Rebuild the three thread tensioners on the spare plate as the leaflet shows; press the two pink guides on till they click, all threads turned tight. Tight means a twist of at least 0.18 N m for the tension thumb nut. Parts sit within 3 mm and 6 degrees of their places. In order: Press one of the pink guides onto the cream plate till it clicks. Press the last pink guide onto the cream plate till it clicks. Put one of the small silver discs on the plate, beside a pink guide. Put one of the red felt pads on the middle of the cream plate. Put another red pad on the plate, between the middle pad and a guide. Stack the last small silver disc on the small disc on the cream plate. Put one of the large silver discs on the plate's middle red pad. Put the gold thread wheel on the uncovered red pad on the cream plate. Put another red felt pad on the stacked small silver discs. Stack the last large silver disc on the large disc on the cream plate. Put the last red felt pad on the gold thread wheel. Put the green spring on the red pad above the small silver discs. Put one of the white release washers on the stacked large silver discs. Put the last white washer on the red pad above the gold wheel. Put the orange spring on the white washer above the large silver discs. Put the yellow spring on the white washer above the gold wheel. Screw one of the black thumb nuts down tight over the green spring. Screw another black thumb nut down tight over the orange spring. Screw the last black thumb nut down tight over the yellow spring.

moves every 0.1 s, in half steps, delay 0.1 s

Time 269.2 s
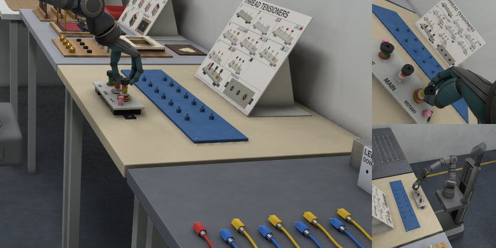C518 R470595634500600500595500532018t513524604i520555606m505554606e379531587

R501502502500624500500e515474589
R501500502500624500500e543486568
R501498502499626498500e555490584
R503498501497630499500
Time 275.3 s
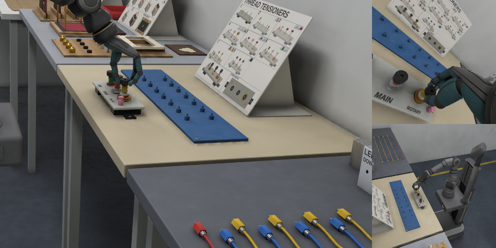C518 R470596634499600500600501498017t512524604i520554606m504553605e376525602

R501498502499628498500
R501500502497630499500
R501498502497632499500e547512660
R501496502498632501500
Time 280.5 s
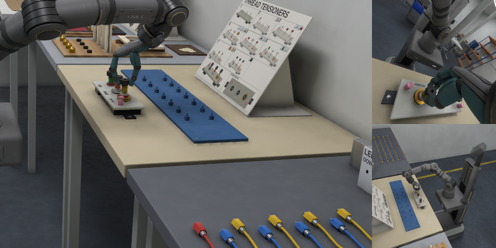C518 R470596634500600500403500526018t512523604i521553605m505554605e428554594

R500502500500606500500t502523492m500488495
R502500499500616500500i498486495
R502500499500620500500
R502500499500620500500
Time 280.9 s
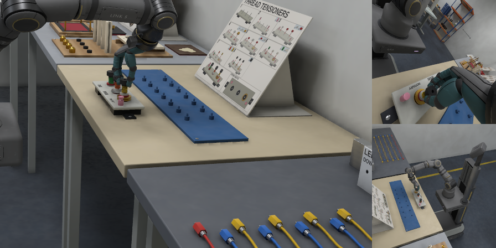C518 R470597634500600500438500579017t512523604i521552605m505554605e419548587

R502500499502620499500
R502500499502620499500
R502498499502620499500t505524492i497488496
R502498499500620500500
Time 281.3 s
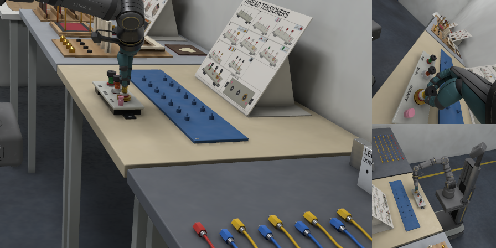C518 R470596634500600500510500600017t511523604i521551605m506554605e400537585

R502500499500620500500
R500502500500620500500
R499502498501612502500
R499502498501598502500
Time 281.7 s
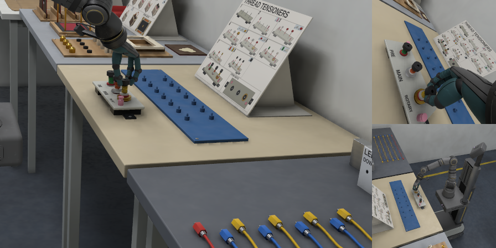C518 R470596634500600500576500565017t512524604i521552606m506554605e381525600

R499502498501588502500e466492544
R499502498500580500500t507522492i497487495m499486494
R499502498500572500500
R501500497499550498500t510522492i496487495
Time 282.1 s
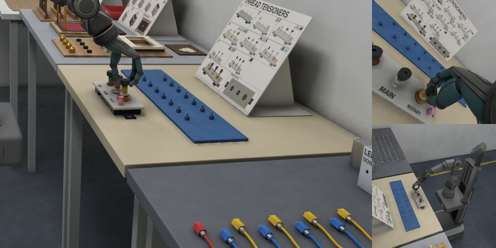C518 R470597634500600501599500516015t507525604i522551605m505555606e374523609

hold
R500500496498508501500t513522492m499485493
hold
Rt515522491
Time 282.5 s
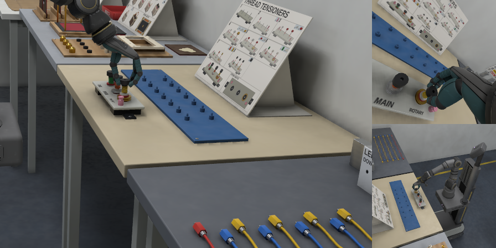C518 R470597635501600501600499500015t506525603i521551605m505555605e374523608

hold
R502498495498492501500e502504486
R500494496498482501500t512520494i497489496m500487495e503506470
R500494496498480501500t505509498i499495498m500495498
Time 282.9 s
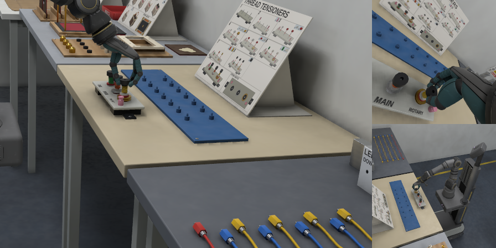C518 R470597634500600500600500503016t508524603i521551605m505554605e374524608

Rt499500500i500500499m500501500
Rt499499500i500501500
R501496497500500500500t499499500i499501500m500501500
Rt500498500i499501500m500501500
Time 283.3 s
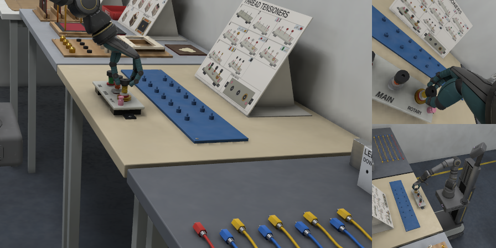C518 R470596634500600500600500510020t507523604i522553606m505557606e374524604

Rt500496500i499504500m500504500
Rt503496500i499507499m500504499
Rt504498500i499506499m500502499
Ri499503500
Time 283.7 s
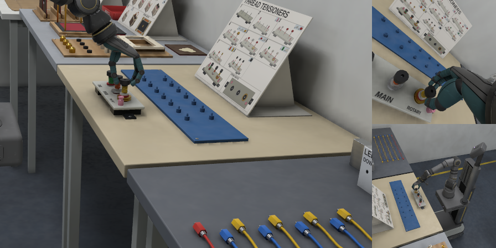C518 R470596634500600500600500510028t509519604i521559605m505560605e374524604

R502500499500498500500t503500500i499500500m500499500
R502498499500466500500
R502498499500428500500t501501500i500499500
R502500499500428500500t501504500i500496500m500495500
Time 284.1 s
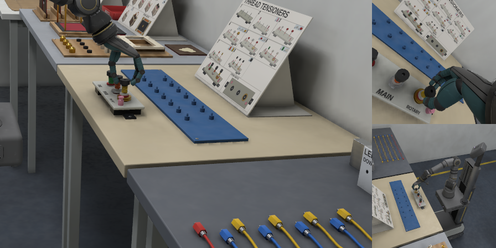C518 R470596634500600500598500521028t512519604i520560605m505560605e374525602

R502504499
Ri500496500m500495500
Rt500498500i500496500m500495500
R501502502500508500500i500496500m501500500
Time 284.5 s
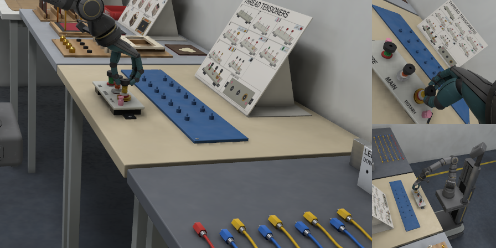C518 R470596634500600500589500545021t513522604i520556605m505555606e378528592

R500506500500520500500t500501500i500499500m500499499
R500504500500548500500t501511498i499496499m500494498
R500502500501576502500t502520494i499492497m499490496
R500504500501576502500t502522492i498489496m499487495
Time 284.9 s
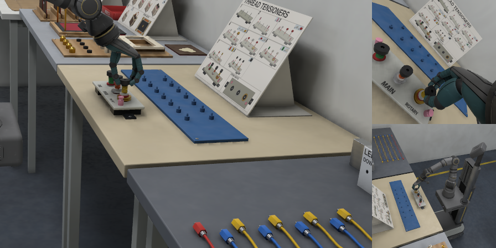C518 R470596634501600500596499527019t512523604i520554605m505555605e376526597

R502504499500548500500
Rt507521493m500486494
Ri498490497
Rt509521493
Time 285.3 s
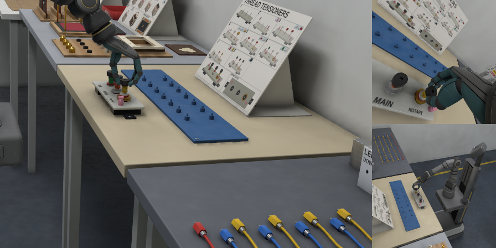C518 R470596634501600500600499500017t508524603i520553605m506554605e374524607

hold
R499502498501510502500e504502498
R500502500501526502500
R500502500500532500500e509500505
Rt510521492i498489496
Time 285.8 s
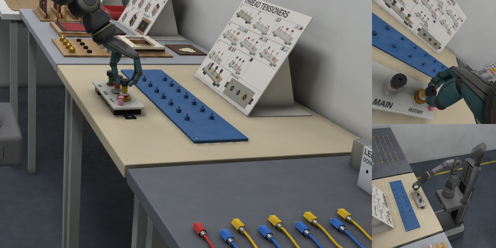C518 R470596634500600500600500494017t509525603i521553605m506554605e374524607

R499502498500510500500
Rt513522492
hold
hold
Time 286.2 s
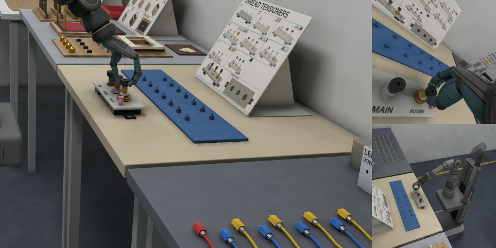C518 R470596634501600500599499484016t508525603i521553605m506554605e375524608

R500502500501528502500e512498510
R500502500501550502500t514522492m498486494
R500502500500546500500e521496516
R500502500500526500500
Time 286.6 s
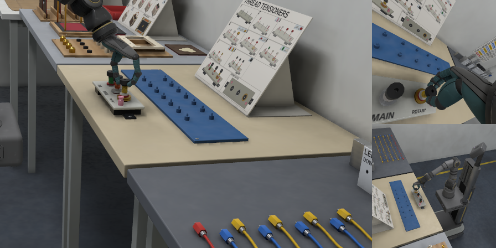C518 R470597634500600500594500466016t507525603i521552604m506554605e377523609

Rt516522492
hold
hold
R500502500501518502500
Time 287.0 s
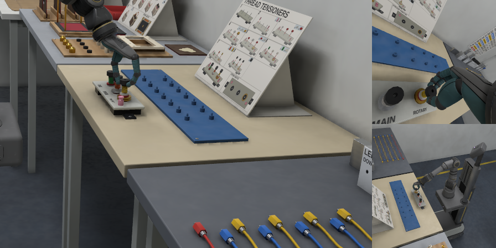C518 R470597634501600500592500461015t507525603i521552604m506554605e378523610

R500502500501534502500e519500515
R500502500500532500500
hold
Rt518521492i496488496
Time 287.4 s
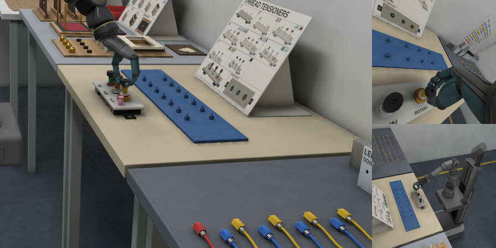C518 R470597634501600500585500448014t506526603i522553604m505553605e380523612

hold
hold
R502502504501518502500
R502502504501534502500
R502502504501532502500e520498523
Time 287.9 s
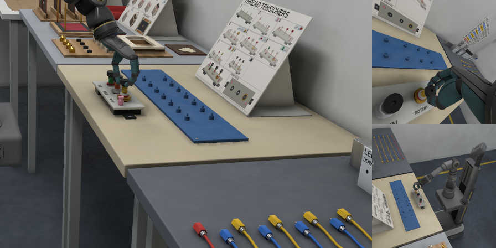C518 R470597634501600500583500445014t506526603i522553605m505552605e381523613

hold
Rt519521492i496486495
R504500507500502500500m500492496
hold
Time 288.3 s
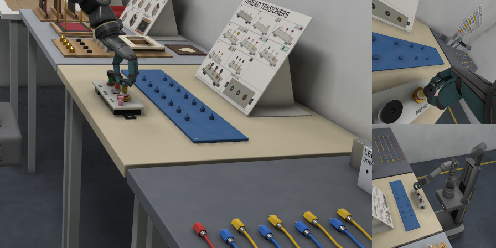C518 R470597633500600500575500434012t507527603i521554605m505549604e383523615

R504500507500504500500
R504502507501526502500
R504502507501548502500
R504500509500544500500
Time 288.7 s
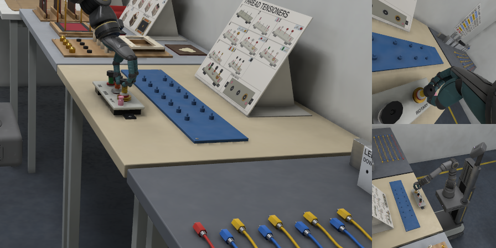C518 R470597633500600500572500430012t507527603i520553605m505550604e383523616

Rt508519494i498490497m499493497
hold
hold
hold
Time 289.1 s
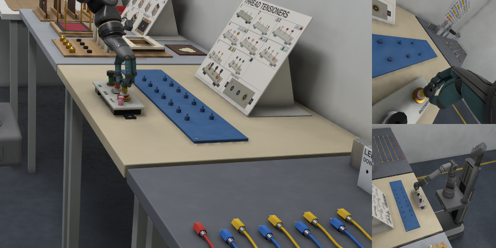C518 R470597633500600499557499418009t503530602i521553605m505550604e386523623

R505496506503490501500
R505494506503480501500t511515495e496500469
R505494506502480499500t510509497i498494498m500497498
R504496507500488500500t509498501i499502499m501505500
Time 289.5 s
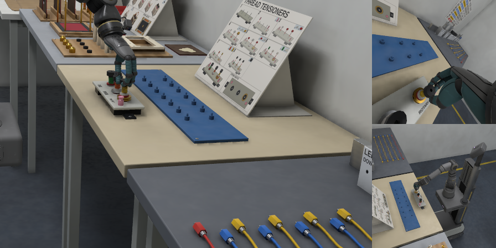C518 R470596633500600500561500421010t503530602i520553605m505550604e385523621

Rt508490502i500507500m501510501
Rt509489502i500507500m501510501
Rt510490502
Rt504495500
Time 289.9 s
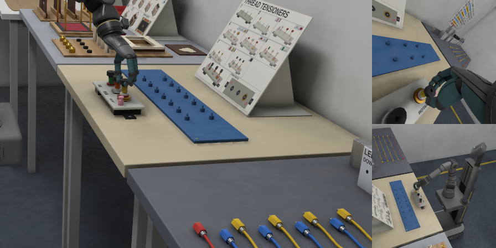C518 R470596634500600500565499424028t511519604i520560605m506560605e385523618

Rt501499500
Rt499501500
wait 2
R502500499500466500500t500502500i500499500m500499500
R502500499500430500500t500510498i500496499m500496499e485510402
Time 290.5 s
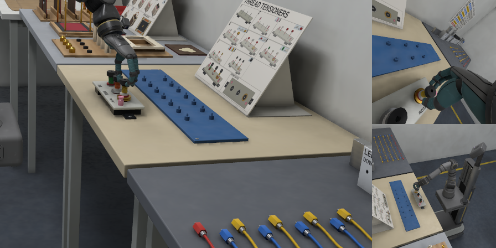C518 R470596634500600500565500424032t513517605i520562605m506562605e385523618

R501500497501406502500t500503500i500499500m500499500
R501500497500408500500t500509498i500496499m500496499
R500500500500438500500t501514496i499493499m499493498
Rt502521493i499490498m499490497
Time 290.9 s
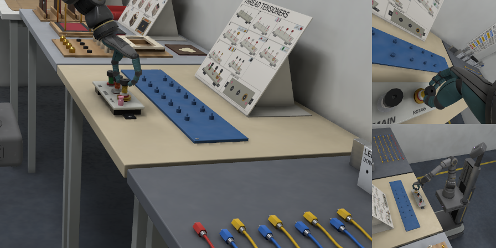C518 R470596634500600500593500464024t513523604i520559605m506559605e383526599

hold
R504500498500504500500t500520493i499491498m500491497
R504502498500512500500i499491498
R504506498500524500500t500521492i499491497m500491497
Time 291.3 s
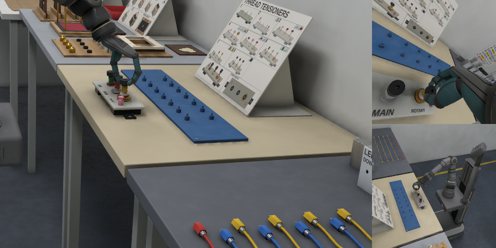C518 R470596634500600500597500476017t515526604i520555604m505556604e382528595

R502506499501540502500
R501504497501556502500i499492498e508478574
R501504497500566500500
R501504497500566500500
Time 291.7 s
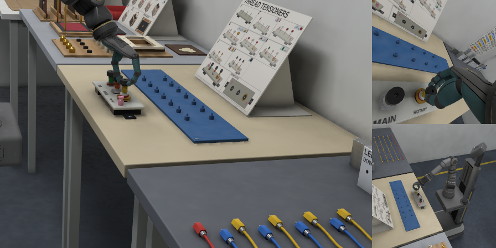C518 R470596634500600500590500456017t512526604i520554604m505556604e383525602

R500504496500546500500
Rt508521493m499488496
R499504494
Rt511521492
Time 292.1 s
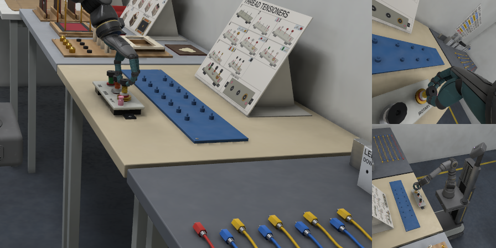C518 R470596635501600500574500433016t507526603i521553604m506557605e385523613

hold
hold
R500502496498492501500
R500500496498484501500t509516495i498495499m499491497
R500498496501484502500t503506499i499498499m500497499
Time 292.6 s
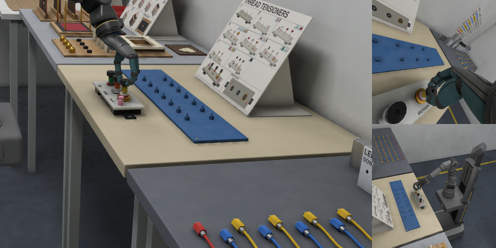C518 R470596635501600500576499435016t509526603i521553605m505557605e385523613

Rt499500500i500500499m500501500
Rt499499500i500501500m501501500
Rt499499499i500502500m500502500
Rt500498499i500502500m500502500
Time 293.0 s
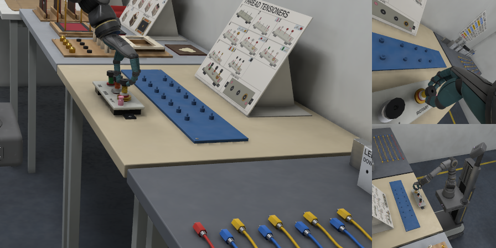C518 R470596634500600501580500440021t509524604i521555605m505559605e384524609

Rt500497500i500504500m500504500
Rt500497500m500502500
Rm500499500
R502500499t502497500i499501500m500499500
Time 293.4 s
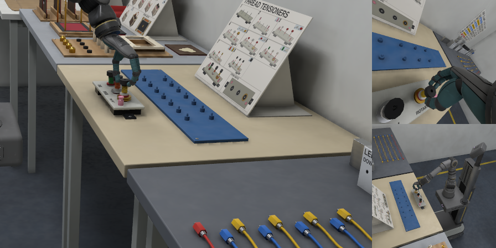C518 R470596634500600500579500439027t509520603i521559605m505561605e384523609

Rt503497500i499501500
Rt503498501i499501501
hold
Ri500501500
Rt501500500
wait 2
R500498500
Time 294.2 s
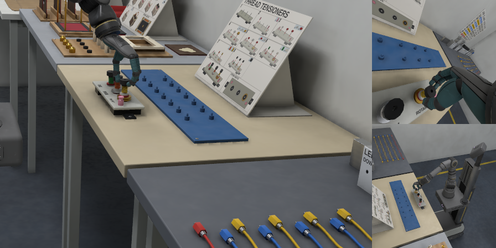C518 R470596634500600500579500439030t512518604i520561605m505561605e384523609

R500494500
R502488499
R502480499
R502462499
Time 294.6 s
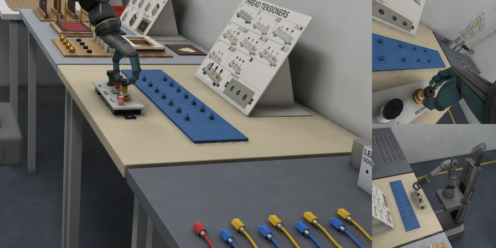C518 R470595634500600500579500439030t512518604i520561605m505561605e384524609

R496442497
R480418492e484510454
R467404487e482518435
R461414484e488522435
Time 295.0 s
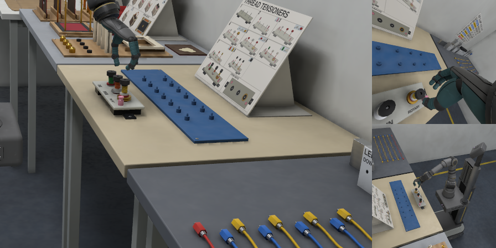C518 R468583633500600501579500439030t512518604i520561605m505561605e383525603

R467438487e495518449
R478462491
R488480495
R496492497
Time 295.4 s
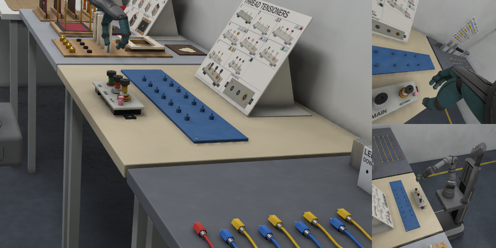C518 R462572631500600501579500439030t512518604i520561605m505561605e381528593

hold
hold
hold
hold
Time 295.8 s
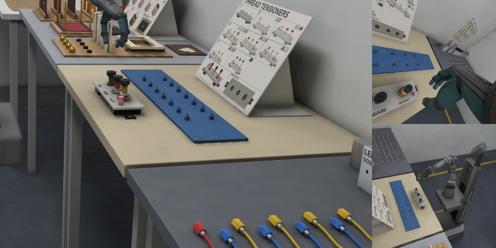C518 R462571631500600500579500439030t512518604i520561605m505561605e381528593

hold
hold
hold
hold
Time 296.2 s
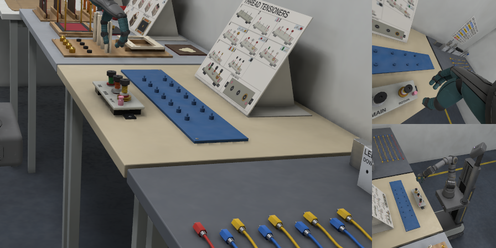C518 R462571631500600500579500439030t512518604i520561605m505561605e381528593

done
